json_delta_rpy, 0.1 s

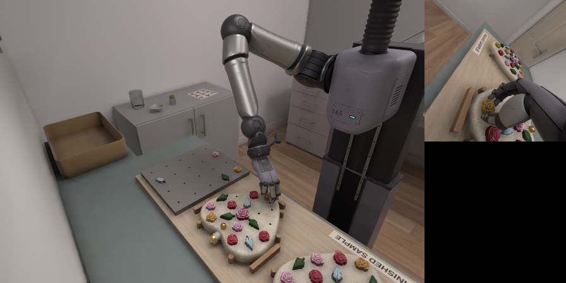R 378 -42 68, 0 0 -100, 36 93 0, 20, tips 13 23 104, 20 56 105, 5 54 105, -9 36 47. Base. Camera 808 309 569, -49 -71 -51, -81 59 -5

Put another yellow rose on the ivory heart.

{"arm": {"position": {"x": 0.3, "y": 0.0, "z": 0.6}, "grip": 0.28, "thumb": {"thumb_x": 0.1, "thumb_y": -1.0, "thumb_z": 0.0}, "index": {"index_x": 0.1, "index_y": 2.1, "index_z": -0.1}, "middle": {"middle_x": 0.0, "middle_y": 2.0, "middle_z": 0.0}}}
